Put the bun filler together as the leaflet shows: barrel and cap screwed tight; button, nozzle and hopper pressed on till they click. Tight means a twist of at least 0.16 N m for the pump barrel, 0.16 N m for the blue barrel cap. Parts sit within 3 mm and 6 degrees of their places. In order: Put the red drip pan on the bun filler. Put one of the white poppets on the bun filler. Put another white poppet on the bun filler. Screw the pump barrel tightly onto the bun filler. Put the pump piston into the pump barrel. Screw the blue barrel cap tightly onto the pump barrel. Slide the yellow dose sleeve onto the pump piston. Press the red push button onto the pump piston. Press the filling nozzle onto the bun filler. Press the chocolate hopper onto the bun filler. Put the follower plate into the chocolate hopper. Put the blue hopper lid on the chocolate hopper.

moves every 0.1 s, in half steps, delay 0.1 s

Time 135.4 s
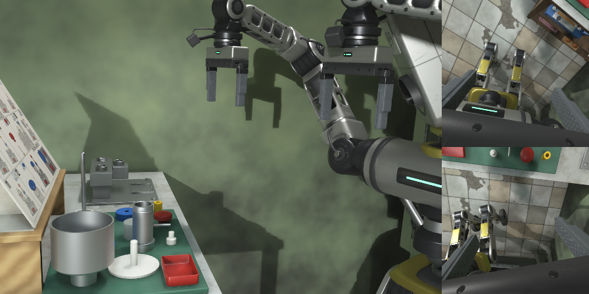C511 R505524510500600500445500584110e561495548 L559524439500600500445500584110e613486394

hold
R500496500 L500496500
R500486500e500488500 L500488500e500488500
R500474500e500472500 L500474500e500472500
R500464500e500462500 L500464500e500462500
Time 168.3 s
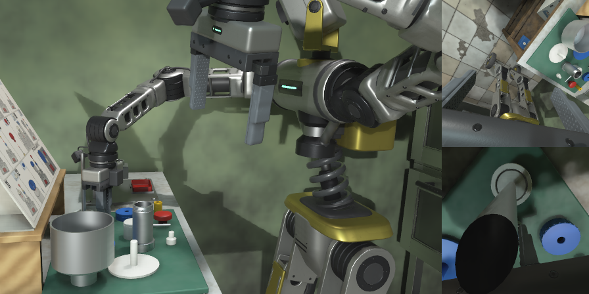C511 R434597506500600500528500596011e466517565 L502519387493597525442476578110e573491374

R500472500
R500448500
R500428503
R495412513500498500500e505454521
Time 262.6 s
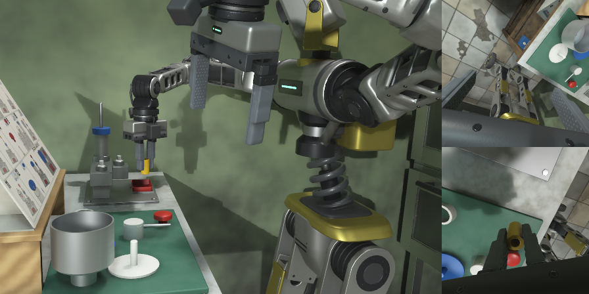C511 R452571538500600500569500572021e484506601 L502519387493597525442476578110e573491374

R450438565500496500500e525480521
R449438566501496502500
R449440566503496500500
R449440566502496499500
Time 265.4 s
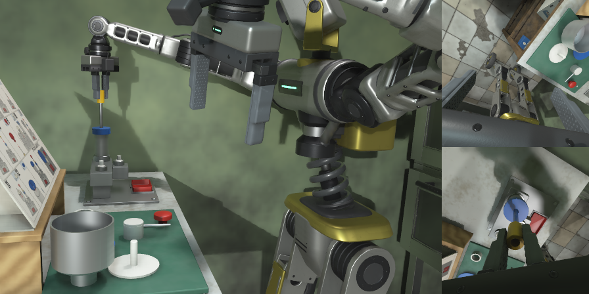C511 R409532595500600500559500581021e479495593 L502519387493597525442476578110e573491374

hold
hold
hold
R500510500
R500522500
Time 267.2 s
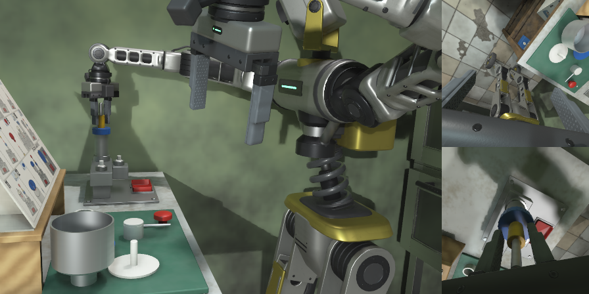C511 R409552595500600500559500581035e481502598 L502519387493597525442476578110e573491374

R500450500
R502432499
R502420496
R506422491
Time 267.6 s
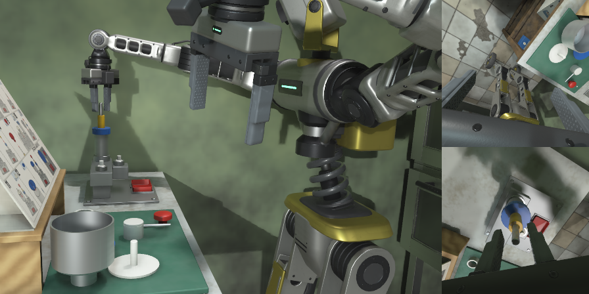C511 R409542595500600500559500580035e481499596 L502519387493597525442476578110e573491374

R519446474
R530476456500500500504
R542506438e529500538
R550528425500500500503
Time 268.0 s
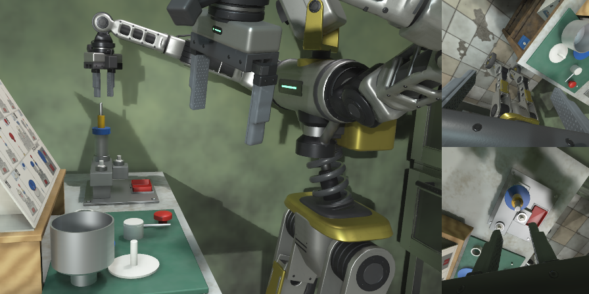C511 R414530588499600500559500581039e482495597 L502519387493597525442476578110e573491374

R555542422
R553548423
R553550423
R553552423497500500505
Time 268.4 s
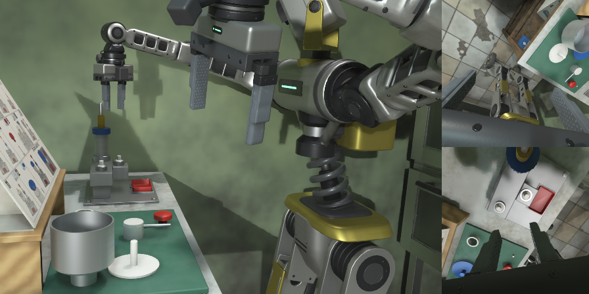C511 R426539571499600501559500581042e488498604 L502519387493597525442476578110e573491374

R553552423
R552550421499500498500e495506496
R550550422e491500491
R551550424499500498505
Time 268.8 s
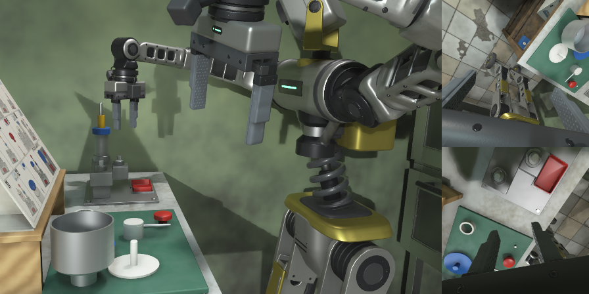C511 R438550554499600501559500581047e489501606 L502519387493597525442476578110e573491374

R553550423
R553550423
R551550424
R551550424499500498505
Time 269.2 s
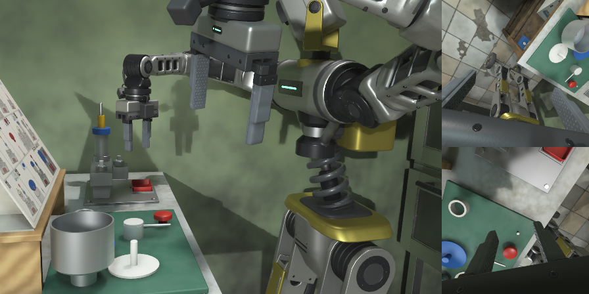C511 R449561537499600501559500581052e484502601 L502519387493597525442476578110e573491374

R550552425
R551554427e464508450
R549556428e464510447
R546558430498498501504e465518437
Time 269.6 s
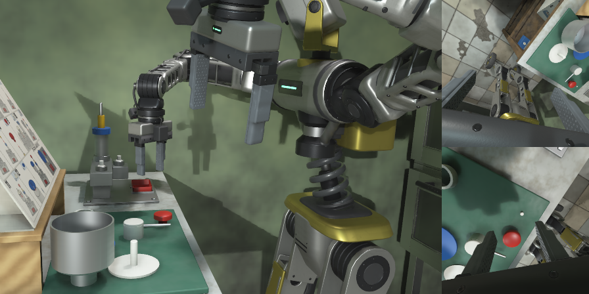C511 R461573521500600501559500580057e477504591 L502519387493597525442476578110e573491374

R540558439
R534552451
R521540470
R510526486
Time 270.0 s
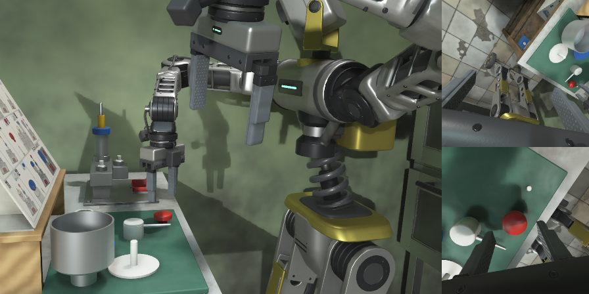C511 R469584509500600500559500581061e470509578 L502519387493597525442476578110e573491374

R504514495
hold
hold
hold
R498508501
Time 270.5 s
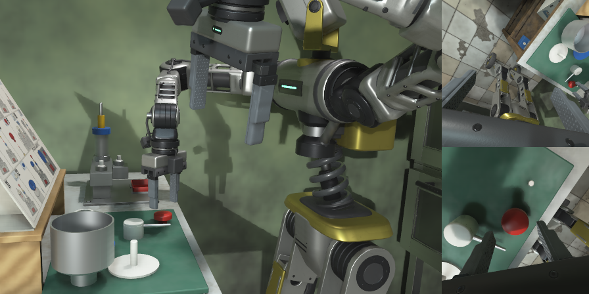C511 R470588507500600500559500581061e469511576 L502519387493597525442476578110e573491374

R497518502500502500500
R497532502
R498540501
R500534500
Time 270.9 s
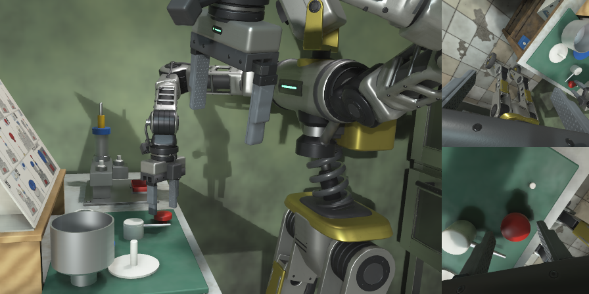C511 R469593508500600500560500580061e469513576 L502519387493597525442476578110e573491374

R500522500
R500512500
hold
hold
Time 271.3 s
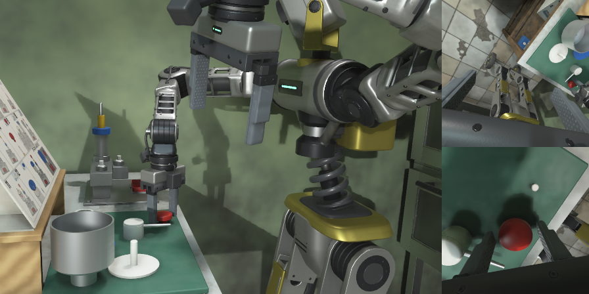C511 R469597508500600500560500580061e469516575 L502519387493597525442476578110e573491374

R500498500500500500473
hold
hold
R500500500
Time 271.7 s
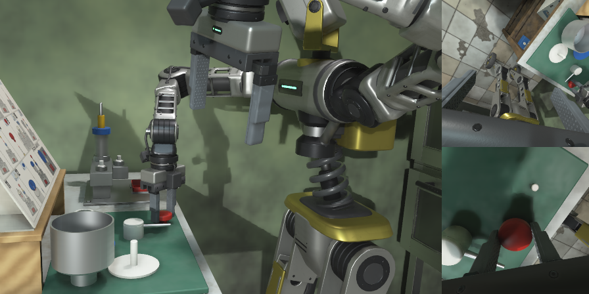C511 R469597508500600500560500580044e469516575 L502519387493597525442476578110e573491374

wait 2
R500488500
R498474501e501482504
R495458506e501470509
R488444518
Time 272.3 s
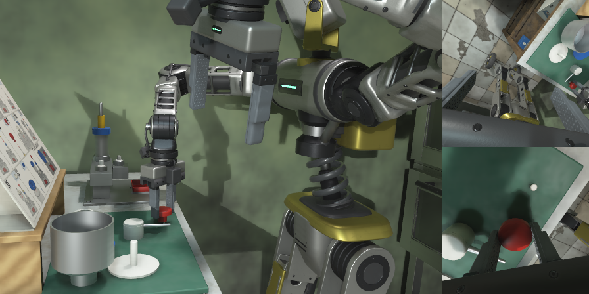C511 R469593508500600500559500580044e469515576 L502519387493597525442476578110e573491374

R477434536502498499500
R464430553502496499500
R456432563500496500500
R453436568500496500500
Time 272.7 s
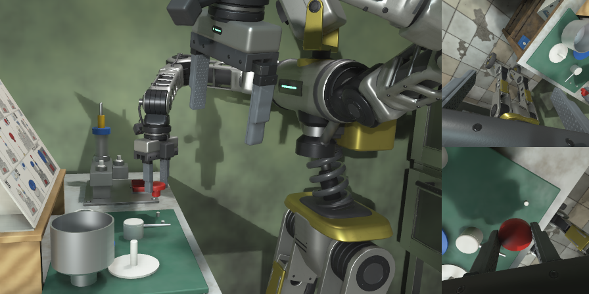C511 R463578517500600500558500582044e473507585 L502519387493597525442476578110e573491374

R449440570502496499500
R449442570502496499500
R451442572500496500500e533482540
R451444572501496502500
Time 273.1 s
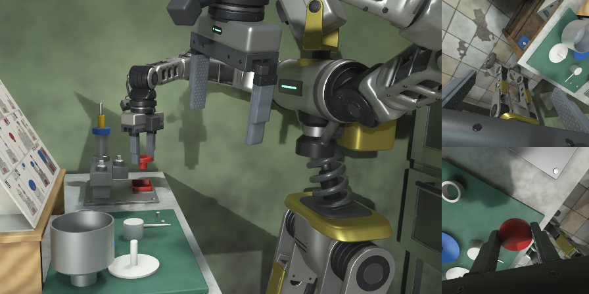C511 R452565533500600500555500583044e480504597 L502519387493597525442476578110e573491374

R449446573501496502500
R449446573
R449444573500496500500
R448444572
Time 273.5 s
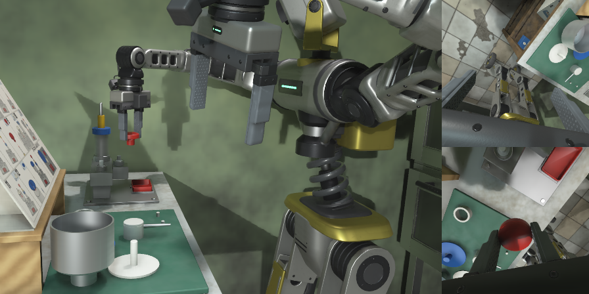C511 R441553549500600500553501585044e487501604 L502519387493597525442476578110e573491374

R448446572503496500500
R449446573503496500500e503480498
R449448573500496500500
R447448574501496502500
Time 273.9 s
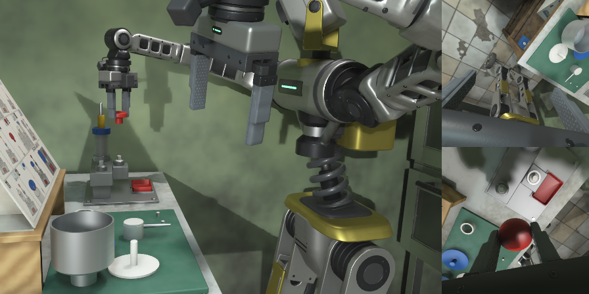C511 R429540565500600500550500586044e488499605 L502519387493597525442476578110e573491374

R447450574503496500500
R447450574503496500500
R445456574501496502500
R446462573501496502500
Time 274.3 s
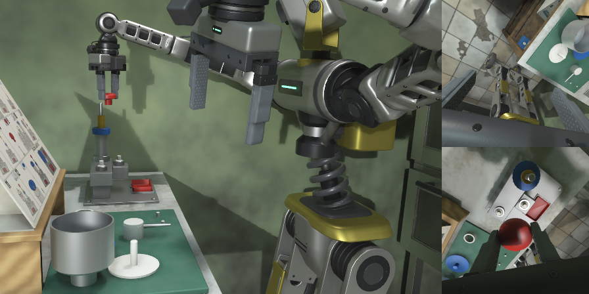C511 R418529582500600500548500588044e485495600 L502519387493597525442476578110e573491374

R454478562503496500500
R462492549503496500500
R471502538
R482512523
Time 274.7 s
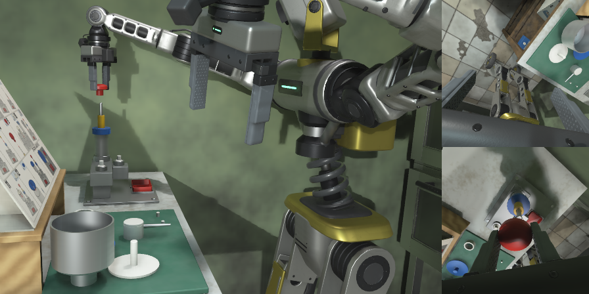C511 R408525595500600499545501589044e478491588 L502519387493597525442476578110e573491374

R491516511
R496510505
hold
hold
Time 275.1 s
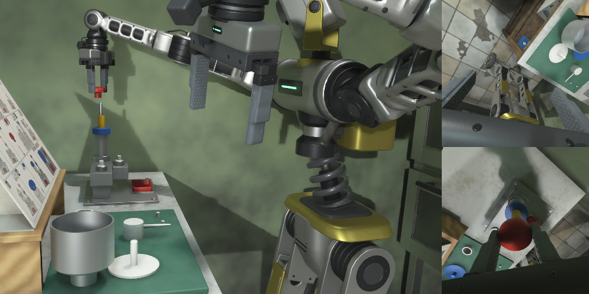C511 R407527597500600500545500589044e475492583 L502519387493597525442476578110e573491374

R505504497
R511508492
R513512494498500501500
R511512495
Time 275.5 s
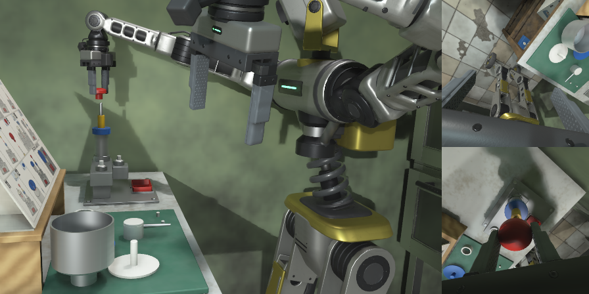C511 R408528596500600501545500589044e477493588 L502519387493597525442476578110e573491374

R507512495
R503512498
R502512499
R500510500
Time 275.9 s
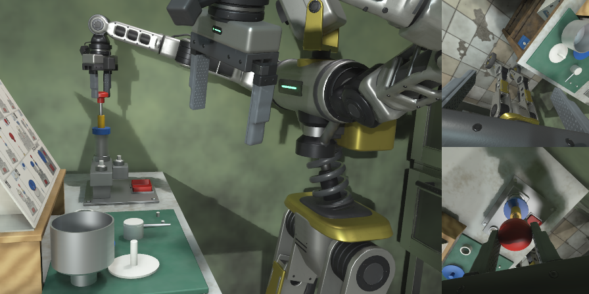C511 R410531595500600500545500589044e479495593 L502519387493597525442476578110e573491374

Re500494500
hold
hold
hold
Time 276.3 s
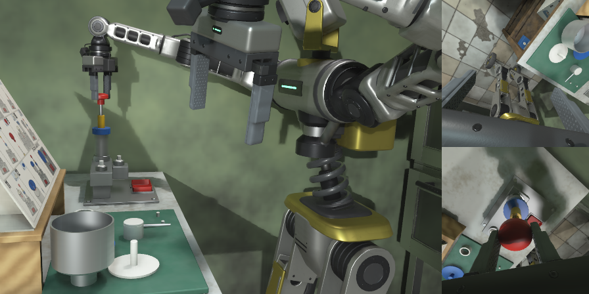C511 R409532595500600500545500589044e480494593 L502519387493597525442476578110e573491374

R500504500
R500510500
R500514500
R500514500
R500514500
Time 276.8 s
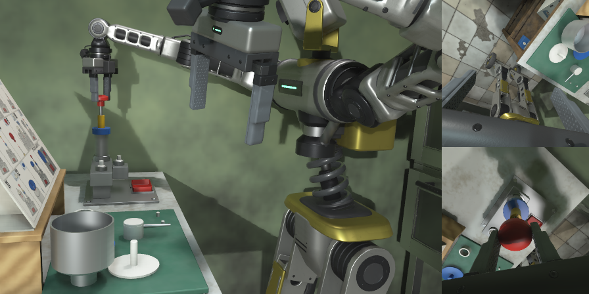C511 R409534595500600500545500589044e480495594 L502519387493597525442476578110e573491374

R500512500
R500512500
hold
R499506498
R499502498
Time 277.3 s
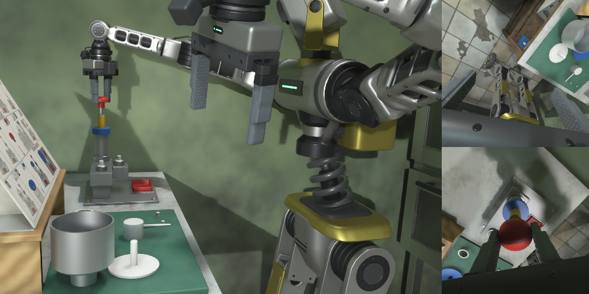C511 R410535595499600500545500589044e480496594 L502519387493597525442476578110e573491374

R499500498
hold
hold
R499500498498500501514
hold
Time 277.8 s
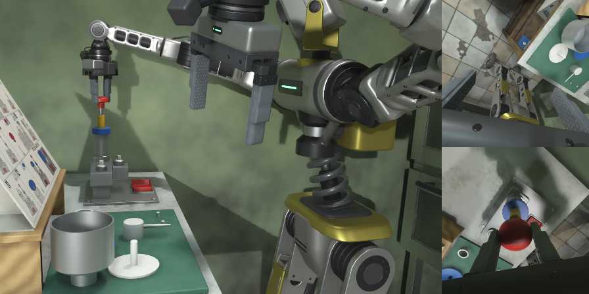C511 R409535595500600500545500589044e480496594 L502519387493597525442476578110e573491374

hold
hold
R501494502
R501484502
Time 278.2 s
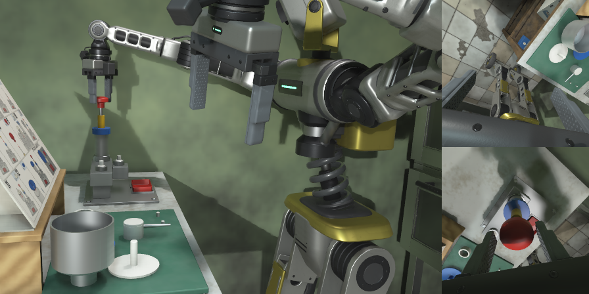C511 R409535595499600500545500589058e480496594 L502519387493597525442476578110e573491374

R502468499
R502452496
R506454481
R517470458500498500500
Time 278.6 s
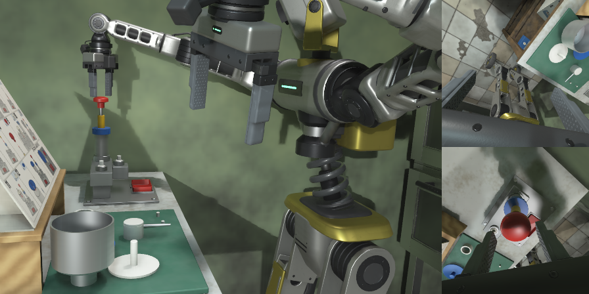C511 R410528595499600500545501589058e480493592 L502519387493597525442476578110e573491374

R526494437
R535516421e520506532
R539530411499498498500e516508526
R540536408
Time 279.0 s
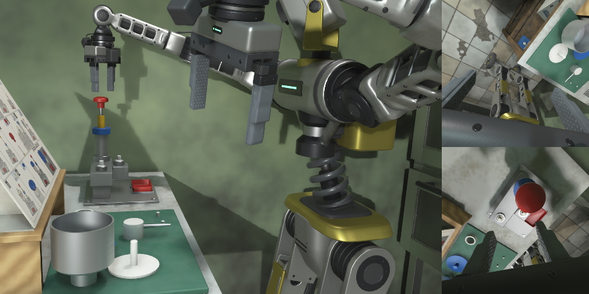C511 R415526582499600500544500590058e483492597 L502519387493597525442476578110e573491374

R538540409499498498500
R538544412
R538546412499498498500
R537546410e490506490
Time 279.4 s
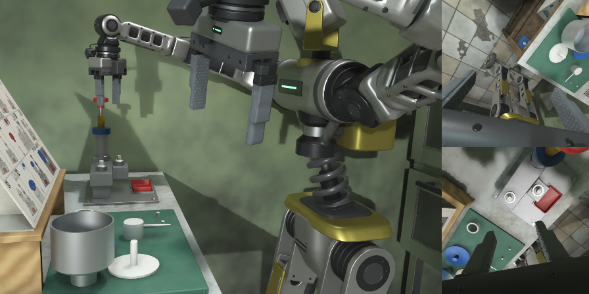C511 R424534562500600500543500590058e484495599 L502519387493597525442476578110e573491374

R537544410500498500500e486504483
R538544412e482504478
R538546412497498500500e477506472
R538546412497498500500e477506467
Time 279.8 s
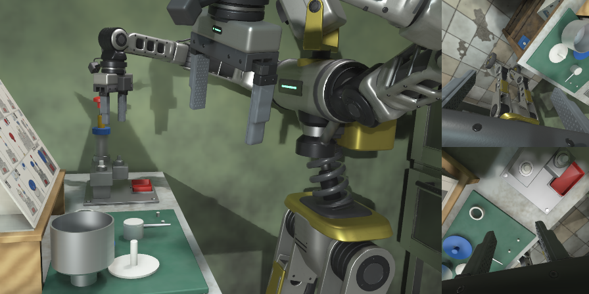C511 R432544543499600501542499591058e481497595 L502519387493597525442476578110e573491374

R536544413e474506460
R536546413500498500500e472506454
R537548414
R537550414500498500500
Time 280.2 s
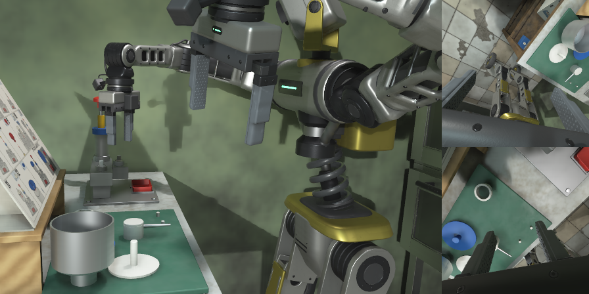C511 R440554523500600500541500591058e475498586 L502519387493597525442476578110e573491374

R534550417
R535554418497498500500
R533560422497496500500e478520435
R533564425
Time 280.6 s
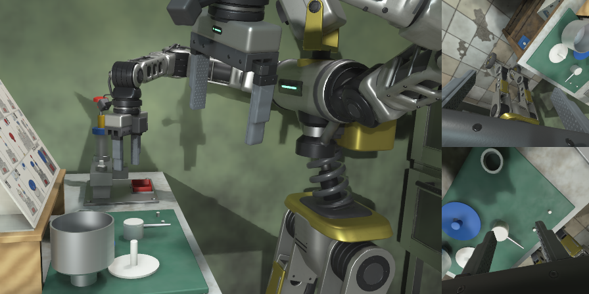C511 R448566505500600500539500592058e469502573 L502519387493597525442476578110e573491374

R527566434
R521568450
R512558469
R506540484
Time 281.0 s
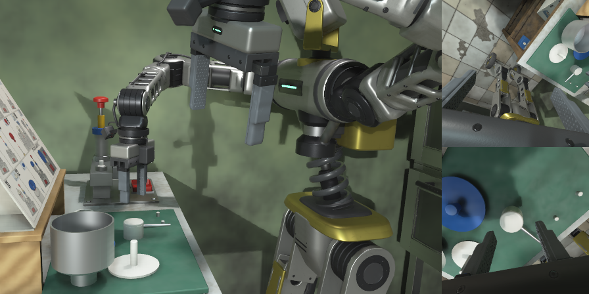C511 R455581490500600500538500592058e466508560 L502519387493597525442476578110e573491374

R501522494
R500510500500498500500
hold
hold
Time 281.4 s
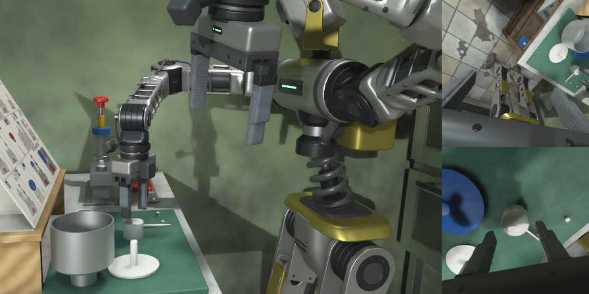C511 R455587488500600500538500593058e465512557 L502519387493597525442476578110e573491374

R500506500500504500500
R498516501500506500500
R497530502500506500500
R497538502e500514493
